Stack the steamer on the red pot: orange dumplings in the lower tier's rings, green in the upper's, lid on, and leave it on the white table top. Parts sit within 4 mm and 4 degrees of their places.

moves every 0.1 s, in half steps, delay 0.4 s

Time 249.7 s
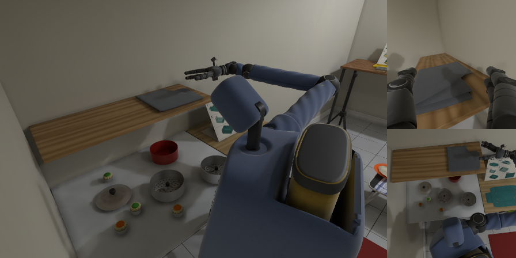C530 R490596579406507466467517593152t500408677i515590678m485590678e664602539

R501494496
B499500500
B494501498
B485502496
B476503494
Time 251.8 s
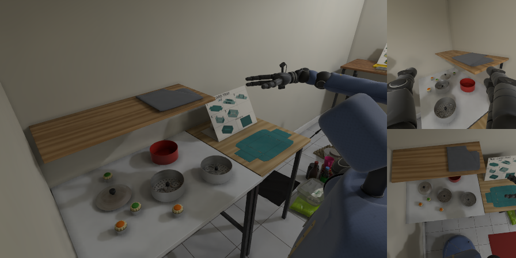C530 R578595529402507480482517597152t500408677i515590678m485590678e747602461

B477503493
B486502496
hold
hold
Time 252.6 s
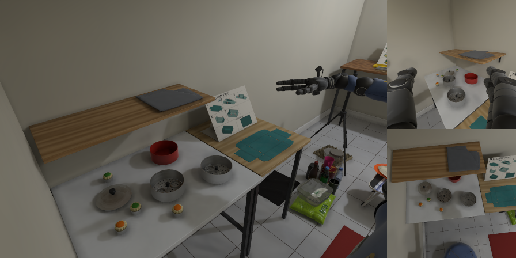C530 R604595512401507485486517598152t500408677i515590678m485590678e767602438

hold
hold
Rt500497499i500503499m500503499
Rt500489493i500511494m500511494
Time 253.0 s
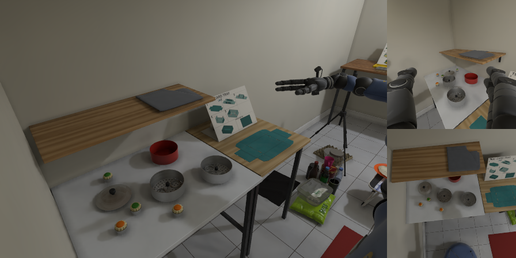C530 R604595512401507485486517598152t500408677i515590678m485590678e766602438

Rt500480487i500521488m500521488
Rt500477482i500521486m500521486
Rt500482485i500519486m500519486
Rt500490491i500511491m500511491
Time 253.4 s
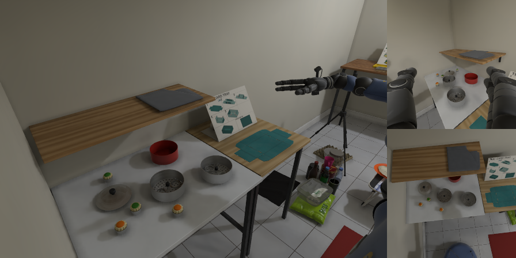C530 R604596512401507485486517598152t500407676i515592678m485592678e766602438

hold
Rt500499499
Rt500503502i500498501m500498501
R487506498501502498500t500506505i500494503m500494503
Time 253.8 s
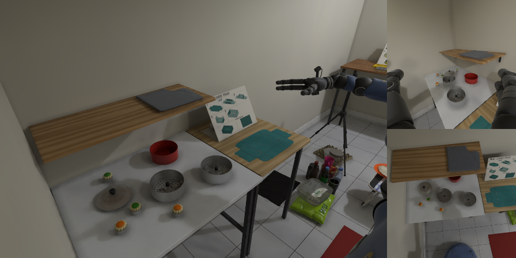C530 R604596512401507485486517598152t500383658i515615663m485615663e766602438

R468518501501504496500i500494503m500494503
R445532504503506492500t500504504
R426544506504508491500t500500501i500499501m500499501
R418552508503508488500t500502501i500497502m500497502
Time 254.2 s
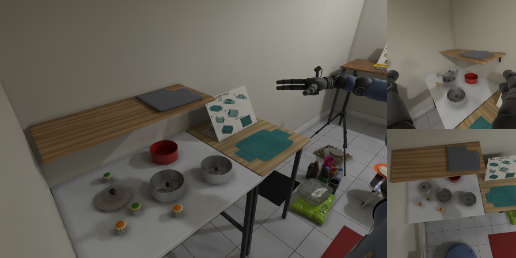C530 R603596512401507486487517598152t500383658i515615662m485615662e766601438

R415554509503508488500t500501501i500500501m500500501
R415552509503510488500
R414554508503510488500
R414554508503510488500
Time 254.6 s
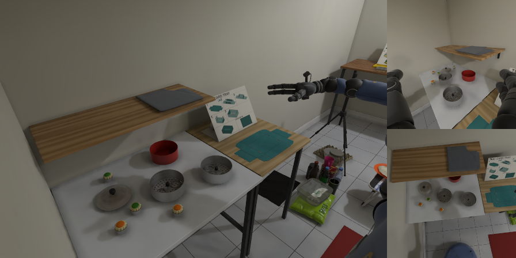C530 R588606514402514490492516598152t500386661i515611664m485611664e760602448

R414554508503510488500
R416550507503510488500
R419548507505510489500
R432540505505508489500
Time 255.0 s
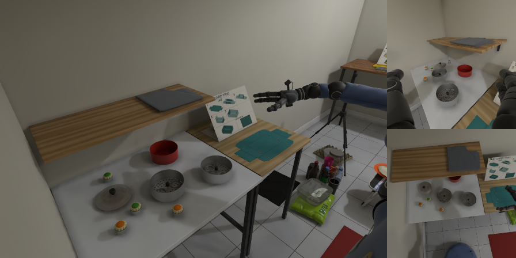C530 R570619517403522496499514599152t500387662i515611665m485611665e749612464

R451526501503506492500
R465516499502504494500
R469514499502504494500e466530523
R468514501e467520521
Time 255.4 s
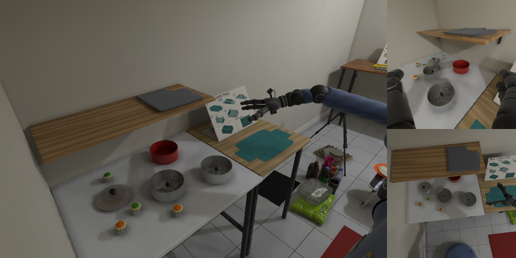C530 R553630520405530503506512599152t500387663i515611665m485611665e734633480

R468514501502504497500e475504517
R468518501503504495500e475494517
R466516501503504495500e475492517
R464518500501504496500e472496517
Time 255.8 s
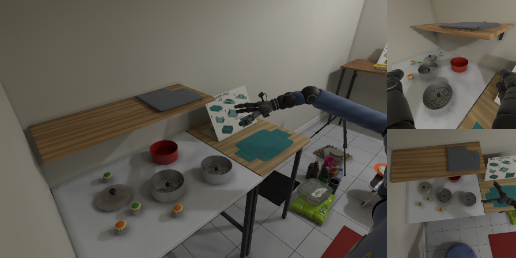C530 R546634521406533505509511599152t500387662i515611665m485611665e725641486

R464520500501504496500e469496518
R463522502502504494500e469494518
R452526504502504494500e456496524
R438536507503506492500e442496529
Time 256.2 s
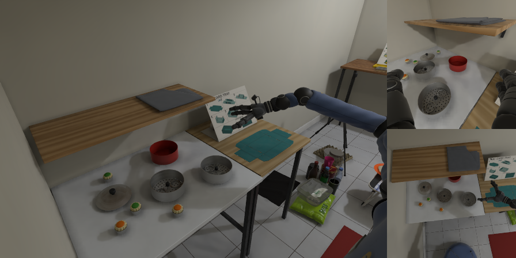C530 R538639522407536508512509599152t500387662i515611665m485611665e718641490

R425544508504508491500e430498533
R418546508504508491500e418500534
R412550509504508491500e416500533
R411552508504508491500e413500531
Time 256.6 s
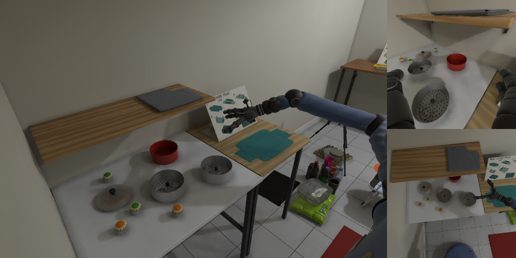C530 R528646524409540511516508598152t500387662i515611665m485611665e708640495

R412550509504508491500e408502528
R411548511504508491500e402502524
R411548511504508491500e402502522
R411550511504508491500e404500518
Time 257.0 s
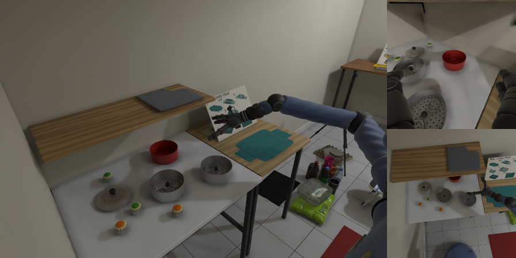C530 R509658527413546517521504598152t500387662i515611665m485611665e689639503

R411548511503508492500e405498514
R411548511502508494500e407492510
R410550513502506497500e407494506
R411550515502504497500e407490503
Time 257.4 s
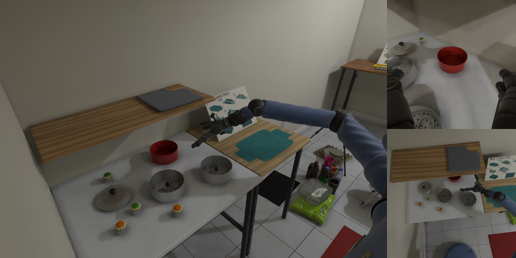C530 R490670531417552522526501597152t500387662i515611665m485611665e668639507

R415546516e413488500
R418544515501500503500e418490497
R428536515
R446528512501498503500e447496496
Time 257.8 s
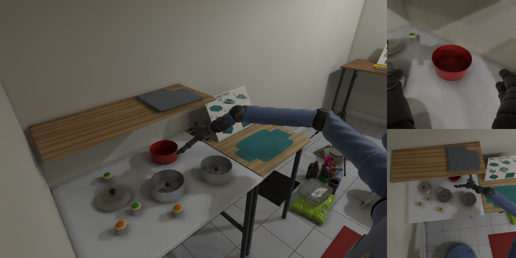C530 R470681534420555525529499596152t500387662i515611665m485611665e647636509

R467518507501498503500e466494497
R486502500e486498500
hold
R501496498
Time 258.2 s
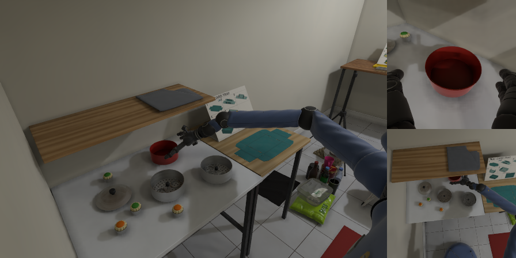C530 R455690538420554524528500596152t500387662i515611665m485611665e632633508

hold
hold
hold
hold
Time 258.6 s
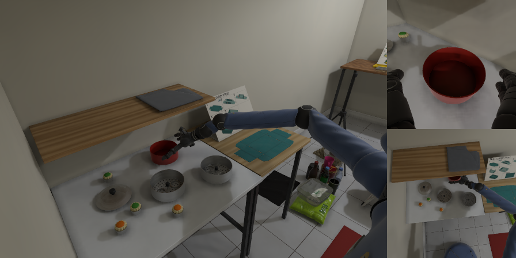C530 R453691538419553524528500596152t500387662i515611665m485611665e631632508

hold
hold
R501494496
R502492494
hold
R501496498
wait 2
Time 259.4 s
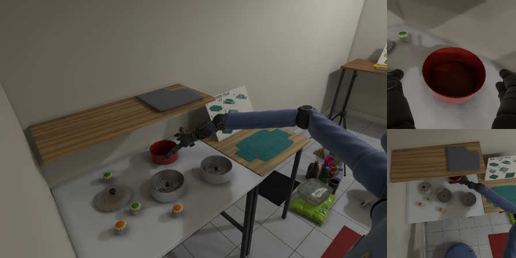C530 R453691538419553524528500596152t500387662i515611665m485611665e631632508

R492506504499500502500
R480522516t500502502i500495503m500495503e472508496
R475534517t500506505i500492506m500492506e469504496
R477536509e472510496
R489528502t500507505i500494504m500494504e481514497
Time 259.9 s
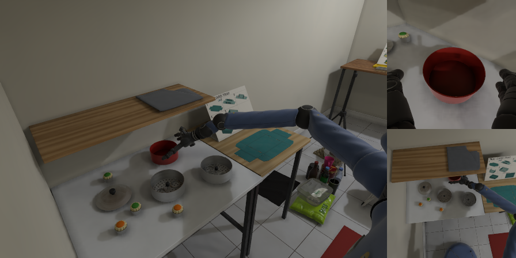C530 R453691538419553524528500596152t500387662i515611665m485611665e630633508

hold
hold
Rt500502501i500498501m500498501
Rt500510506i500490506m500490506
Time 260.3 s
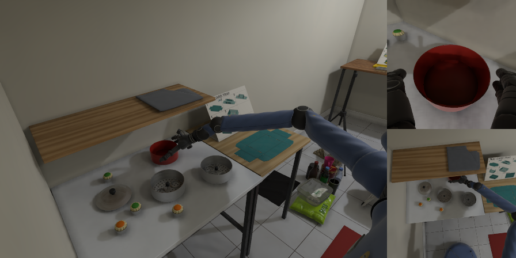C530 R448699542419553523528501596152t500393667i515605670m485604670e625634507

Rt500512507i500489507m500489507
Ri500489506m500489506
Rt500509503i500495502m500489503
Rt500495497i500501499m500488501
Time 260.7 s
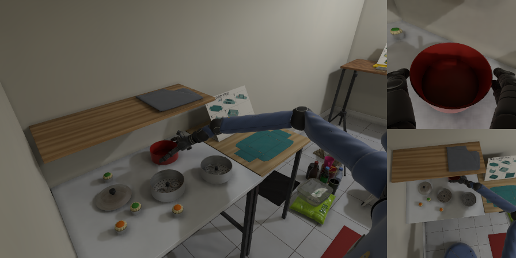C530 R448699542419553524528500596152t500397669i515602671m485602671e625634507

Rt500497499i500497501m500498501
Rt500507503i500491504m500493504
Rt500520508i500484506m500489506
Rt500523508i500483506m500484506
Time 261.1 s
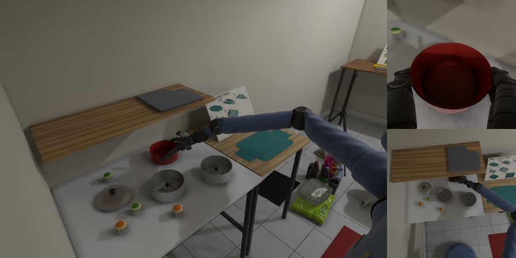C530 R448699542419553524528500596152t500406675i515595676m485590677e625634507

Rm500484505
Rt500524508i500479507m500480504
hold
hold
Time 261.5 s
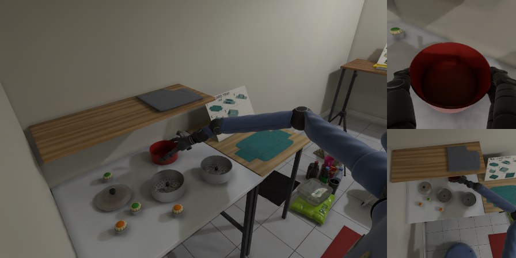C530 R448699542419553524528500596152t500406675i515592677m485588679e625634507

hold
R503482492e499484502
R509466482500502500500
R525448462e524462504
R541440441502502501500e543458504
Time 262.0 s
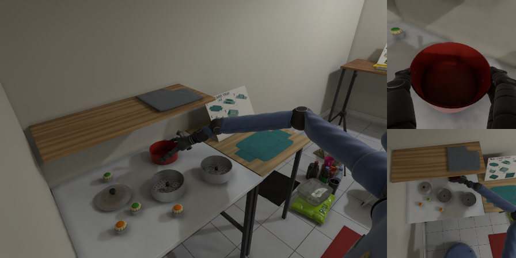C530 R448699542419553524528500596152t500406675i515592677m485588678e625634507

R552438429502504501500
R556442419500504500500
R557442418500504500500
R556448415500504500500
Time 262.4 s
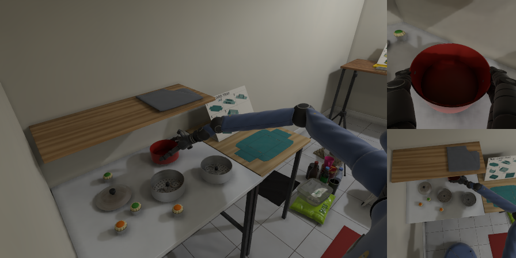C530 R452692536419553525529500596152t500406675i515592677m485588678e631625508

R556454412498506499500
R558460409498506499500
R557466406500508500500e527480499
R560474405500510500500e516478498
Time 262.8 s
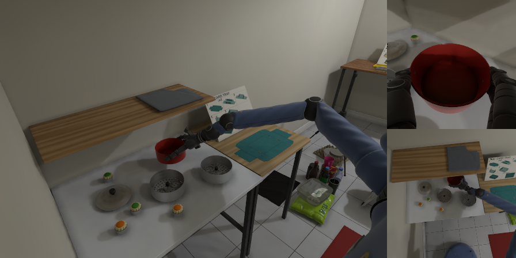C530 R464681519420552528533500595152t500406675i515592677m485588678e642620508

R558480404500512500500e504478498
R558488402500514500500e488474497
R556490400500516500500i500481506e467468495
R555494402501516498500e448460492
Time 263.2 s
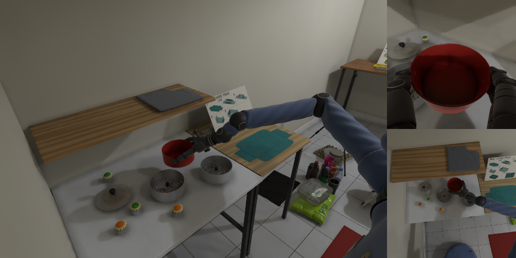C530 R477674500421553533538500592152t500406675i515592677m485588678e648615508

R552498407501516498500e425450487
R548500412501518498500e403440479
R542508422501518498500e391440473
R534514438501516498500e394442468
